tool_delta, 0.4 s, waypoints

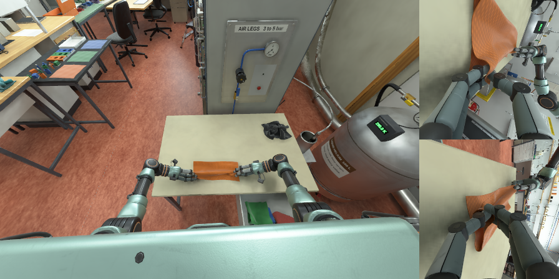R 155 774 305, -88 47 -5, -47 -88 4, 0, tips 0 -5 146, 12 -1 145, -12 6 149. L -86 772 287, 88 48 -1, 47 -87 13, 0, tips 0 4 145, 12 -1 147, -12 -3 147. Base. Head -3 55. Camera 1588, 0 82 57, 100 0 0

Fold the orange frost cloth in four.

R500502501500500500506t500489500i500516501m500510498 L499500499500500500506t500512500i500486500m500488500 B500500500 E499500
